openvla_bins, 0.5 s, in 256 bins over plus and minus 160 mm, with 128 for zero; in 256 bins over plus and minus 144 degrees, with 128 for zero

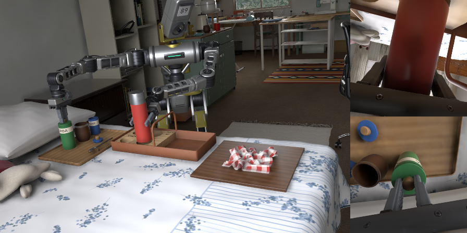R -552 17 1741, 11 95 30, -37 32 -87, 20. L -164 29 1608, -37 68 -64, 89 4 -46, 70. Base. Camera 641, -11 -95 -30

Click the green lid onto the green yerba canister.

130 147 134 128 128 128 0 128 128 128 128 128 128 139 128 128 128
